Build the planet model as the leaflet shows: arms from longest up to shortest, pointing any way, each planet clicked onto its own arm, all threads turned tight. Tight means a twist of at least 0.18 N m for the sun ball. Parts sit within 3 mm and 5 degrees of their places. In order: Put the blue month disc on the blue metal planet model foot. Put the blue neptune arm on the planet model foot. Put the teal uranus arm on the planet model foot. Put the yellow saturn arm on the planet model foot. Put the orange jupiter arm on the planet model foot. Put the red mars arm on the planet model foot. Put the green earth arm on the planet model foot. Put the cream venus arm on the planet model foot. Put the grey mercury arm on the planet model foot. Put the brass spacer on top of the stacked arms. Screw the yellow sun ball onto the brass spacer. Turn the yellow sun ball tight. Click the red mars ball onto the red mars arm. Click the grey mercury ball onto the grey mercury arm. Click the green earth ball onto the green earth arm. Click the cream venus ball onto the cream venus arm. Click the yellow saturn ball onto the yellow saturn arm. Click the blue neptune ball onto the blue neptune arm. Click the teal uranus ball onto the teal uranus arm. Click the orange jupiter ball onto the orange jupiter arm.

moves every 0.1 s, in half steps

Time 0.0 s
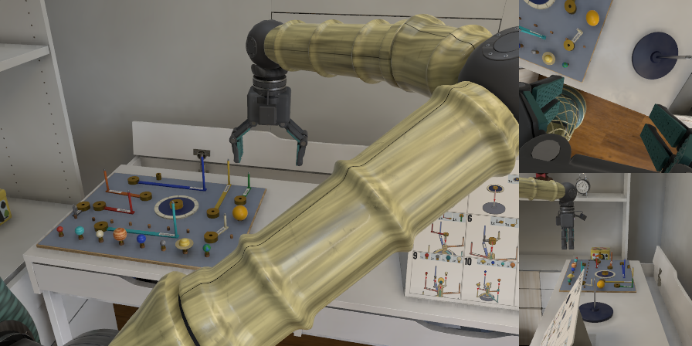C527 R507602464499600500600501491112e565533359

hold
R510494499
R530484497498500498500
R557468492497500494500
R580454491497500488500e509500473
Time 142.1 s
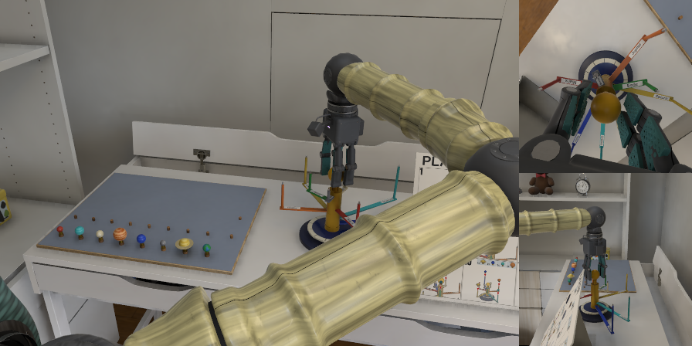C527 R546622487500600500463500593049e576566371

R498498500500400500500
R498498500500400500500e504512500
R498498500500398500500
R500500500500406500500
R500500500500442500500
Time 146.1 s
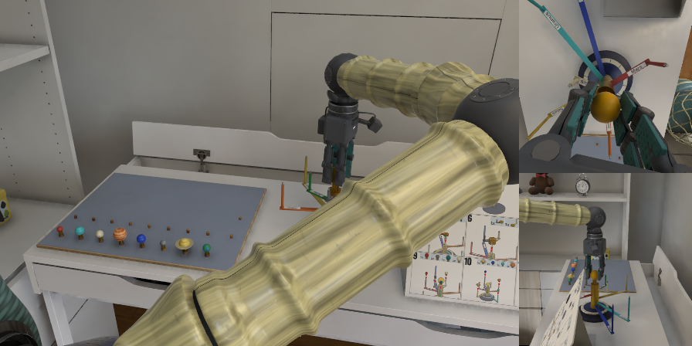C527 R547623487499600501447500415036e570548370

R498498498498604498500
R498498498498576498500
hold
R500498498500506500500
hold
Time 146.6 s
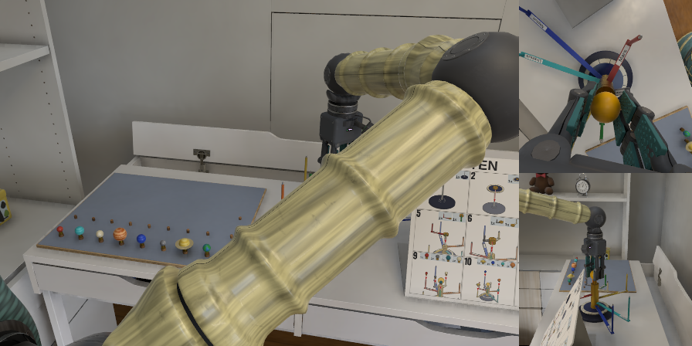C527 R546623487500600500416500446036e562537371

R498498498500500500513
hold
hold
hold
R498498500500498500500
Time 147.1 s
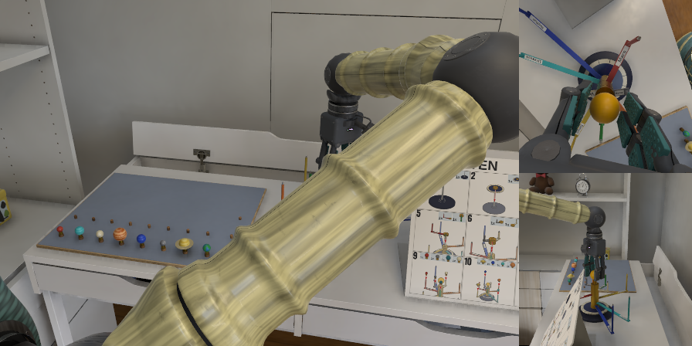C527 R546622487500600500416500446049e562536371

R500498500500468500500
R498498500500424500500
R498500500500400500500e516526500
R500500500500396498500e520532498
R500500500500396500500
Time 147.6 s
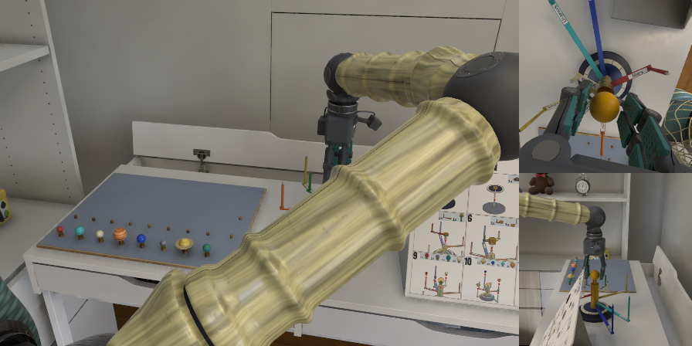C527 R547622487500600500477500403049e566541370

R498500500498394500500e516530500
R498498502500394500500
R498498500500394500500e514526498
R498498500500394500500
R498500500500396500500e512524499
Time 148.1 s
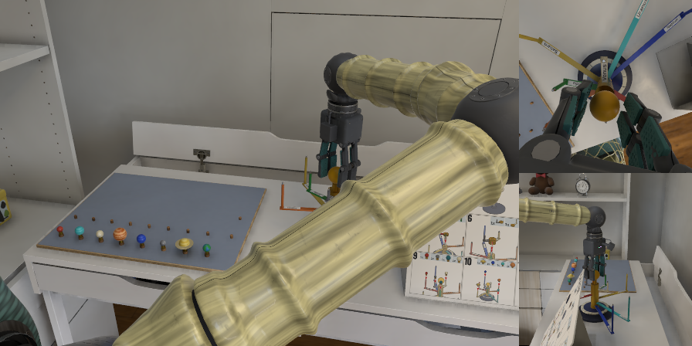C527 R546622487500600500569500428049e570548370

R498500500500396500500
R500498500500394500500e510522501
R498498500500394500500
R498500500500396500500e508520501
R498498500500396500500
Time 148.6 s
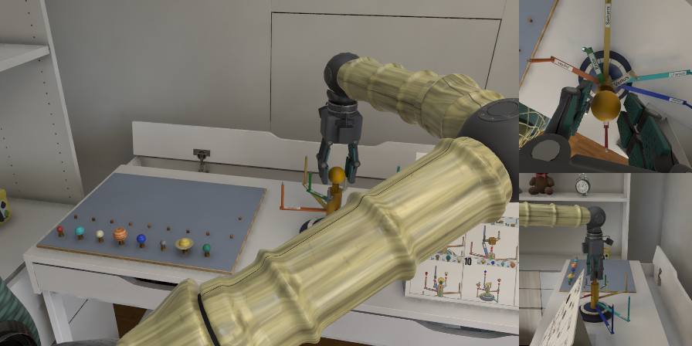C527 R546622487500600500600500509049e572554370

R498500500500396498500e508520501
R498498500500398498500
R498500500498400500500
R498500500498400500500e506516503
R498498500500400500500
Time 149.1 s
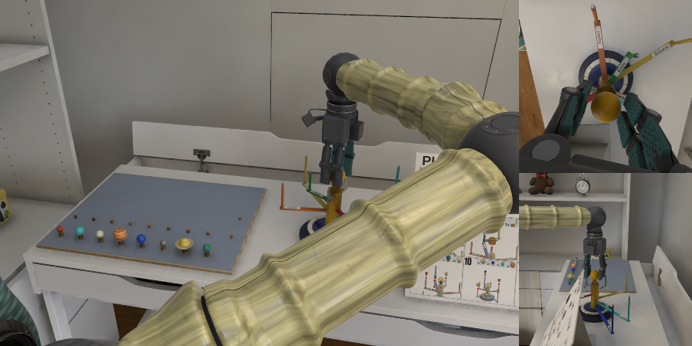C527 R546622487500600500541500591049e574558371

R500500500500400500500
R498498500500398500500e504514500
R498498500500398500500
R500500500500400500500
R498500500500400500500e504512502
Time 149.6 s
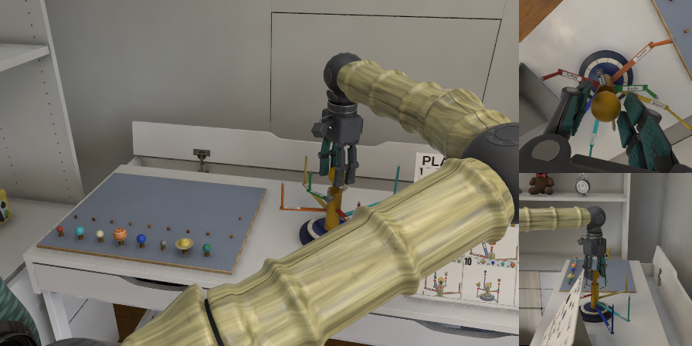C527 R547622487500600500449500586049e575561370

R498500500500400500500
R498498500500400500500e504512500
R498498498500402500500
R498498500500434500500
R498498500500474500500
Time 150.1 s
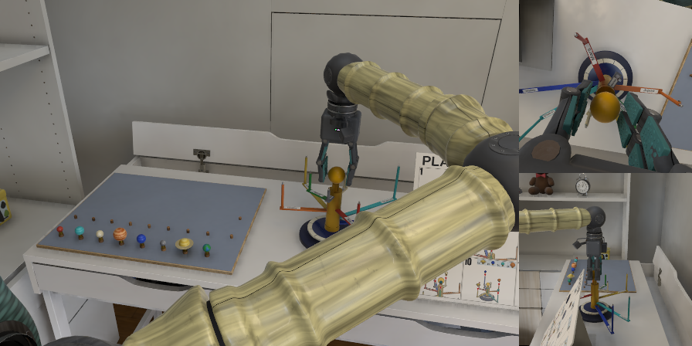C527 R546622487500600500404500527049e576564370

hold
hold
R500498500500500500460
R500498500500500500460
R498500500500500500460
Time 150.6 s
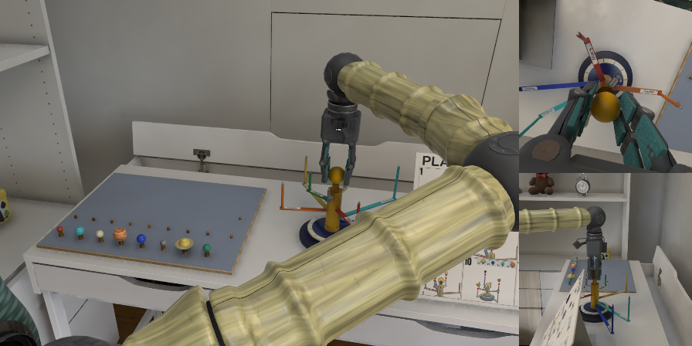C527 R547622487500600500403500526036e576564370

R498500500500500500490
R498500500500504500490
R498500500500536500490e500502502
R498500500500576500500
R498500500500598500500e498492502
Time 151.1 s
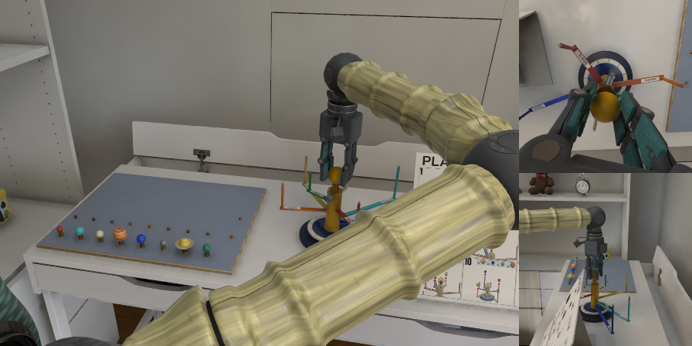C527 R546622487500600500420500560036e576564370

R498500500500602500500
R500500500500602500500e496490500
R500500500500604500500
R500500500500604500500e496490500
R500500500500604500500
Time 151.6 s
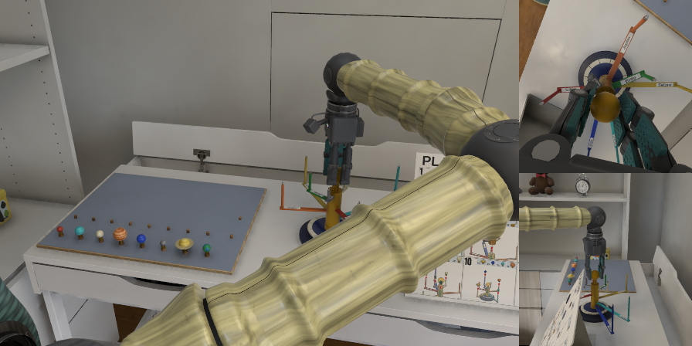C527 R546622487500600500495500600036e575561370

R500500498500602500500e496488500
R500500498500602500500
R500500498500604500500e496488500
R500498498500604500500
R500498498500602500500e496488500
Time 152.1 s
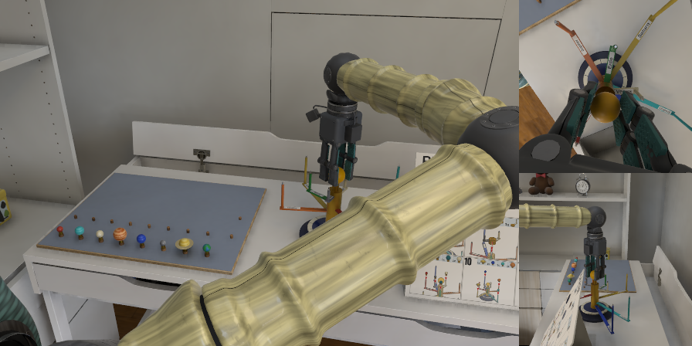C527 R546622488500600500580500561036e573557370

R500498496500602500500
R498498496500604500500e494484499
R498498496498604500500
R498498496498602500500e492482501
R498498496500602500500
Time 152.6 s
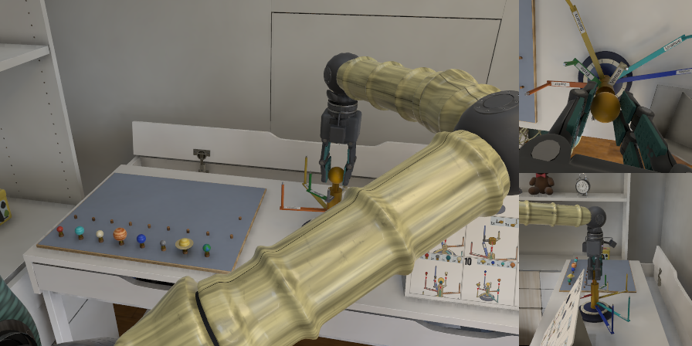C527 R547622488500600500591500459036e571552370

R498498496500604500500e492482499
R498498496500604500500
R498498496500602500500e490480501
R498498496500602500500
R498498496500604500500e488476501
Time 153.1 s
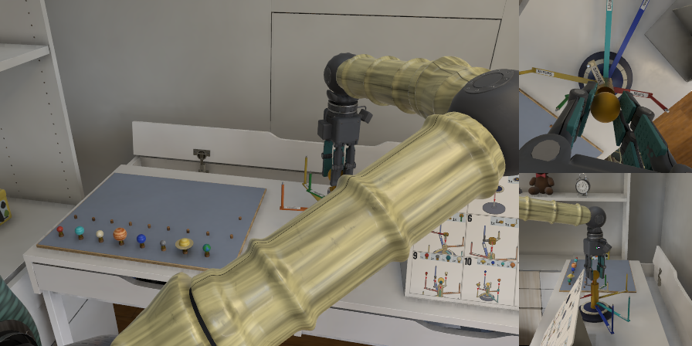C527 R547623488500600500518500402036e568546370

R496498496500604500500
R496498498500604500500e486474500
R498498498500602500500
R498498498500602500500e482472502
R498498498500600500500
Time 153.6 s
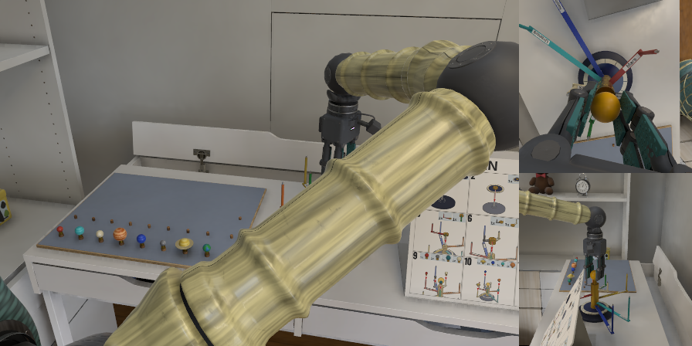C527 R547623487500600500429500430036e564539371

R498498498500568500500e486480500
R498498498500528498500
hold
hold
R498498498500498500513
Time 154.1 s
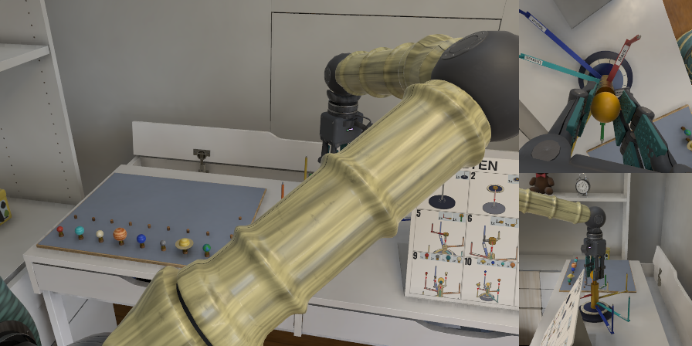C527 R547623487500600500415500447036e562536371

hold
hold
hold
R498498502500496498500
R498498500500464498500
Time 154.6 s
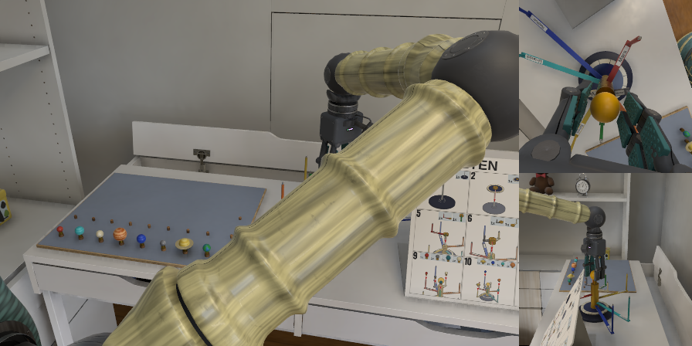C527 R546622487500600500418500443049e562536371

R498498500500422500500e518526498
R500500500498400500500
R502502500498394500500e520534498
R498500500500394500500
R496498500500394500500e518532498
